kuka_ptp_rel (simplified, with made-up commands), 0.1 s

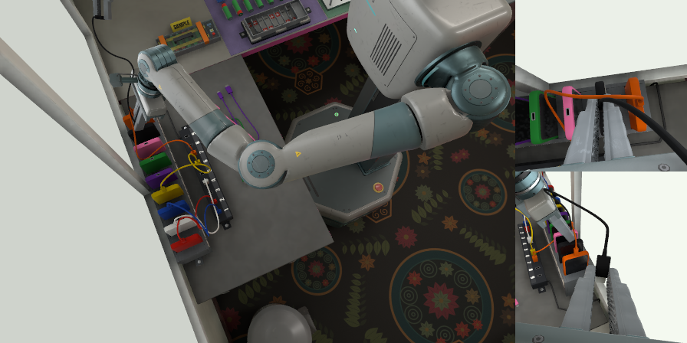R joints 86 72 -86 86 134 -55 -60, 682 -406 358, 42 71 -57, 86 -51 0, 16. L joints 75 -6 -80 70 46 -87 73, 721 -161 202, 45 0 -89, -1 -100 0, 7. Torso joints 802. Base. Camera 609 388 1226, -12 -27 -96, -91 42 0

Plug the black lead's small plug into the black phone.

R: GRIP(0.0)
L: PTP_REL {A1 0.03, A2 -0.01, A3 -0.31, A4 -0.12, A5 0.13, A6 0.28, A7 0.12}
L: GRIP(0.0)
